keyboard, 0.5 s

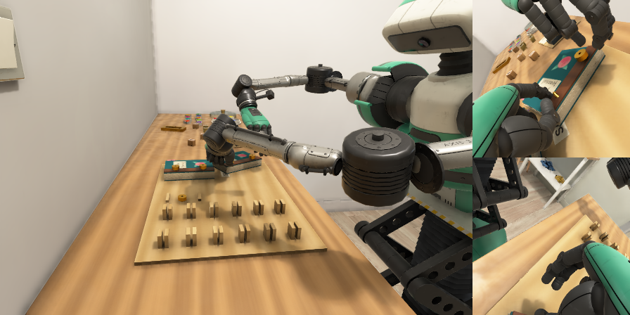R 84 260 844, 2 100 -7, 43 -8 -90, 30, tips 15 24 124, 24 69 126, 6 70 125, -10 40 66, -21 39 59. L -24 308 765, -1 96 26, 5 26 -96, 0, tips 33 -78 95, 29 -110 121, 5 -40 64, -10 -37 58, -22 -38 54. Base. Camera 330, 1 32 95, 100 -3 0

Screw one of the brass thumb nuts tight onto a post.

R> a10 f2 w11 q21
